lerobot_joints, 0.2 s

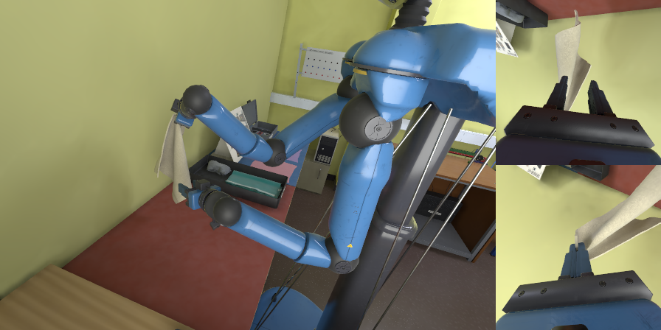R joints -44 48 81 -68 -109 -12, 617 28 439, 58 -65 -48, 0 59 -81, 3. L joints 11 -13 123 57 -55 -55, 518 146 253, 81 -54 -23, 56 83 2, 40. Torso joints 728. Base. Camera 183 761 704, 21 -87 -45, -94 -30 14
{"right_j1.pos": -43.8, "right_j2.pos": 47.7, "right_j3.pos": 81.5, "right_j4.pos": -68.1, "right_j5.pos": -109.1, "right_j6.pos": -11.8, "right_grip.pos": 3, "left_j1.pos": 11.3, "left_j2.pos": -13.5, "left_j3.pos": 123.5, "left_j4.pos": 57.2, "left_j5.pos": -55.5, "left_j6.pos": -55.5, "left_grip.pos": 43, "t1.pos": 727.7, "forward.pos": 0.0, "left.pos": 0.0, "turn_left.pos": 0.0}

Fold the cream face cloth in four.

{"right_j1.pos": -44.0, "right_j2.pos": 48.5, "right_j3.pos": 80.5, "right_j4.pos": -68.9, "right_j5.pos": -109.4, "right_j6.pos": -12.5, "right_grip.pos": 0, "left_j1.pos": 10.7, "left_j2.pos": -14.3, "left_j3.pos": 123.8, "left_j4.pos": 57.6, "left_j5.pos": -53.5, "left_j6.pos": -54.6, "left_grip.pos": 43, "t1.pos": 727.7, "forward.pos": 0.0, "left.pos": -0.1, "turn_left.pos": 0.0}
